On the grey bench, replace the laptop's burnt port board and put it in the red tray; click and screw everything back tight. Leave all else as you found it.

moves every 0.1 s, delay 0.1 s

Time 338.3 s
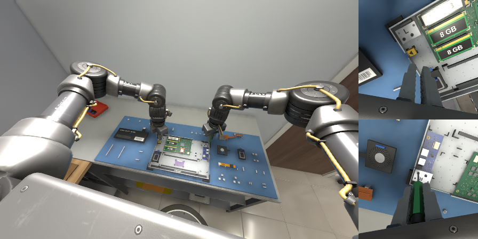C548 R546647344500600500404500471016e590553311 L472651348492599494561500421009e425554344 E514548

hold
R500503500500497500500
R500501500500493500500
R500498500500490501500
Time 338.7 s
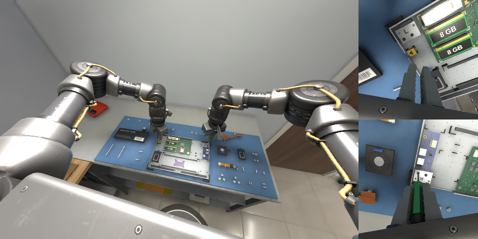C548 R546647344500600500403500474016e590552311 L472651348492599494561500421009e425554344 E514548

R500494500500488500500
R500493500500478500500
R500494499500466500500
R499496500500454500500e495485501
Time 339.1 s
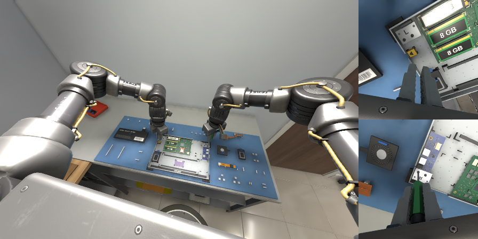C548 R546645344500600500411500454016e590550311 L472651348492599494561500421009e425554344 E514548

R499497501500448500500e492483501
R499498501500445500500
R498499500500444500500
R498498500500444500500
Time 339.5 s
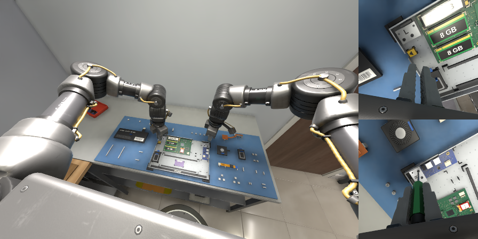C548 R545644344500600500463500407016e588544311 L472651348492599494561500421009e425554344 E514548

R498499500500444500500e488486501
R498499501500444500500
R497499500500444500500e493492500
R498499500500444500500
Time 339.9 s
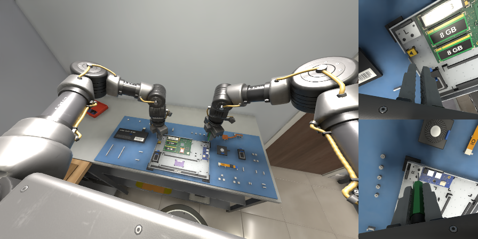C548 R544644344500600500542500409016e584539312 L472651348492599494561500421009e425554344 E514548

R498499500500444500500e499499500
R498499501500443500500e501500500
R498501500500444500500
R498500500500444500500e499499500
